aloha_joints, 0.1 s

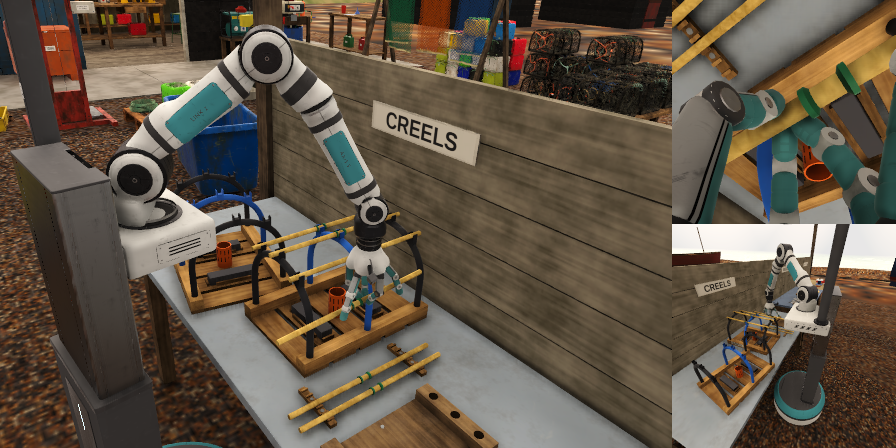R joints 35 42 109 0 28 -120, 468 -290 226, 1 -1 -100, 9 100 -1, 10, tips 0 -13 146, 96 -31 142, 7 11 147, -8 11 145, -89 -29 145. Torso joints 871. Base. Camera -328 -1001 967, 62 64 -45, 73 -68 3
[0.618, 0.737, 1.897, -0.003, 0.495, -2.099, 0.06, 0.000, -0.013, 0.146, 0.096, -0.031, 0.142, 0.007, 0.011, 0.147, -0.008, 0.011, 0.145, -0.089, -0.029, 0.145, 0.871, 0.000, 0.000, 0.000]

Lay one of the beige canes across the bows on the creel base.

[0.594, 0.649, 1.931, -0.006, 0.557, -2.102, 0.00, 0.000, 0.006, 0.134, 0.096, -0.031, 0.142, 0.000, -0.006, 0.136, -0.001, -0.003, 0.136, -0.089, -0.029, 0.145, 0.871, 0.000, 0.000, 0.000]
